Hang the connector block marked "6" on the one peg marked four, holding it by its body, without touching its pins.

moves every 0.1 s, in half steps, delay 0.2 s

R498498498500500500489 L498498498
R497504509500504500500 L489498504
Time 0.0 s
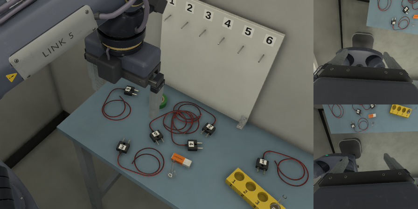C550 R492608341500600500586500448110e435566290 L420617385500600500586500449110e342565380

R496512523500508500478 L475500511
R492526548500516500500 L459500522
R491538573500524500479 L446500530
R492548589500528500500 L446498530
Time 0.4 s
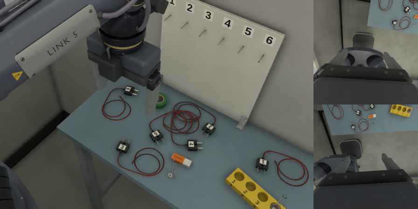C550 R492610346500600500582500443088e438567291 L416617387500600500586500449110e338565381

R493552595500532500490 L456498526
R493554595502532498500 L472498515
R493556597502532500489 L485500507
R491556597502534500500
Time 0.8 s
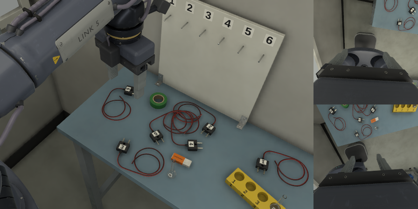C550 R491621365500600499569500427066e451569298 L408617392500600500586500449110e330565381

R492556593500534500500
R492558593500532500500
R492558593502532500500
R492558591502532498500
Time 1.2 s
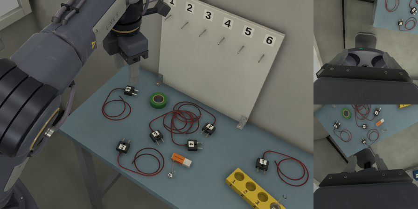C550 R490633385499600499550499413055e465574311 L407617393500600500586500449110e330565381

R492562591502534498500
R494564589502534500500
R494566589502534500500
R493566585502532500500
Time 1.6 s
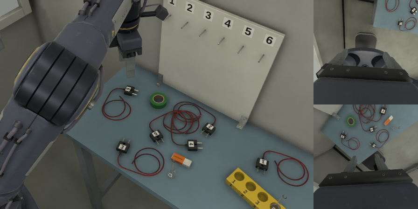C550 R489646403500600499528499404055e472581327 L407617392500600500586500449110e330565381

R495570582502532500500e517550582
R494574580500532500500e513554583
R495576576500532498500e506556580
R495580574502532498500
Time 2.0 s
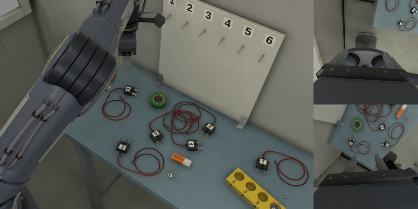C550 R488661421499600499505499400055e476591345 L407617393500600500586500449110e330565381

R496584568502532500500
R497588560502534500500
R497594553502534500500
R499590541502524500500
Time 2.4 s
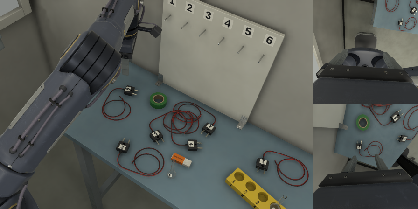C550 R487678435500600499482499402055e475602360 L407617393500600500586500449110e330565381

R499582527502514500500
R500564512
R499544504
R500524500
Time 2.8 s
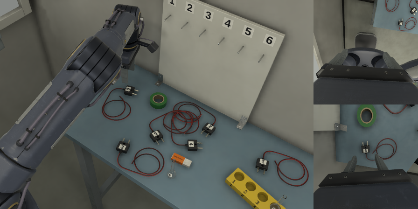C550 R486695442500600500470499405055e474612368 L407617393500600500586500449110e330565381

hold
R500500498
hold
hold
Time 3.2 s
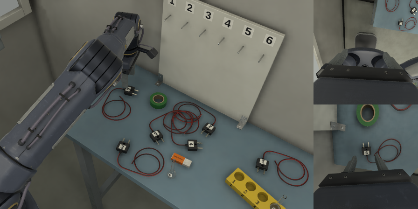C550 R486698442500600500470500404055e475614369 L407617393500600500586500449110e330565381

hold
hold
R498496498 L497498496
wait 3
R501514496
R501530494
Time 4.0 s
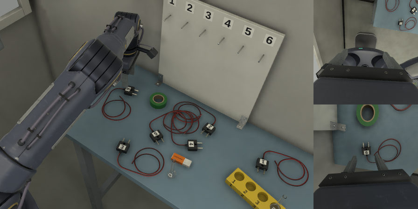C550 R486698442500600500470500404055e475614369 L407617392500600500586500449110e330565381

R501540492e513524504
R501536496
R499536496
R500534498
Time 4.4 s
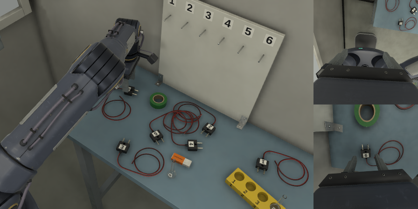C550 R487705441500600500470500404055e476617369 L407617392500600500586500449110e330565381

R498526498
R500518498
hold
R500502498
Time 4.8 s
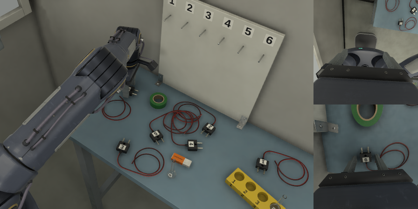C550 R487711441500600500470500404055e477620370 L407617392500600500586500449110e330565381

hold
R498498500500498500460
R498498500500498500460
R498498498500500500460
hold
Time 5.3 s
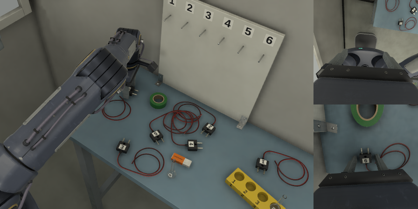C550 R487712441500600500471500404054e477620370 L407617392500600500586500449110e330565381

R500498498500500498460
hold
R498492498500500500500
R498482498
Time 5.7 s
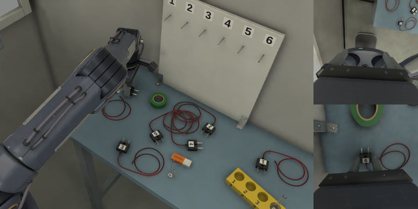C550 R487712441500600500471500404034e476620370 L407617392500600500586500449110e330565381

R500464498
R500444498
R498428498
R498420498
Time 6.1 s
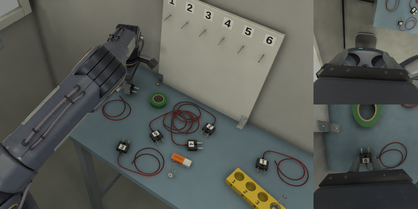C550 R487703441500600500471500404034e476617369 L407617392500600500586500449110e330565381

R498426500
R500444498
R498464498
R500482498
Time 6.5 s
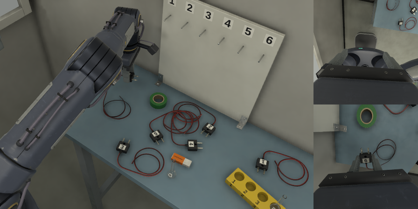C550 R487691441500600500471500404034e474610367 L407617392500600500586500449110e330565381

hold
hold
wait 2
R500490500504496497500
R500478500509490494500
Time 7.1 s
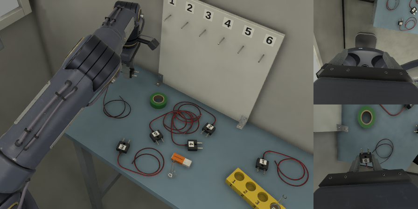C550 R487689441500600500471500404034e474609366 L407617392500600500586500449110e330565381

R502458500514484489500e505466471
R506446499518480485500e505458460
R512438498521476482500
R513438496521474480500
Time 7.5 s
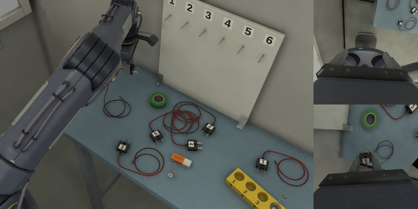C550 R488682441507599509481510402034e475603361 L407617392500600500586500449110e330565381

R519438493521474480500
R521440490518476478500
R526440485520476476500
R529442483518476476500
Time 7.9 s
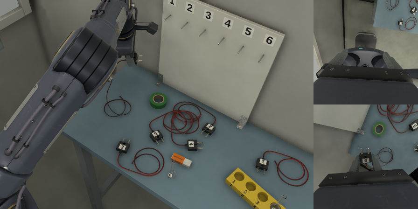C550 R492670440518595525502525403034e474593350 L407617392500600500586500449110e330565381

R533448480518478476500
R535452477516478475500
R540454472517478471500
R542456472515478471500
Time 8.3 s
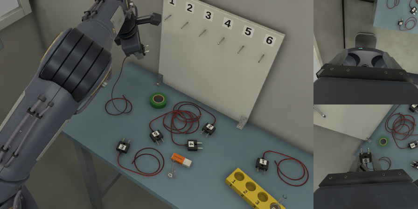C550 R498659436528587541523535409034e473585338 L407617392500600500586500449110e330565381

R544460472515478471500
R545466469515480471500
R547468469515482469500
R547470469513482469500e492488457
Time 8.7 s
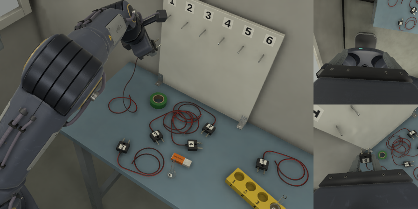C550 R508651431538574555544538419034e471579327 L407617392500600500586500449110e330565381

R549472467512484467500e491488463
R549476467512484467500e485486472
R540480472511488472500e479484485
R533486478508490478500e490494490
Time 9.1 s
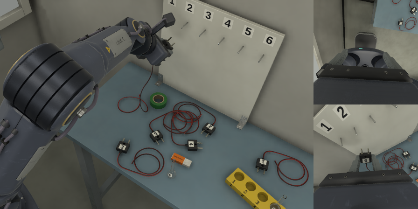C550 R518646424546559566561533428034e468576319 L407617392500600500586500449110e330565381

R527488481507492481500e509504482
R532492476506492477500e532518466
R536488475508492474500e546530453
R540488474509490472500
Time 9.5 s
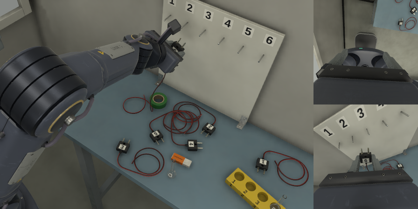C550 R525644420550549572570526434034e469577315 L407617392500600500586500449110e330565381

R544486474510490468500
R548488473510490464500e573570432
R550490475510490464500e587602421
R553490476512494463500e594638414
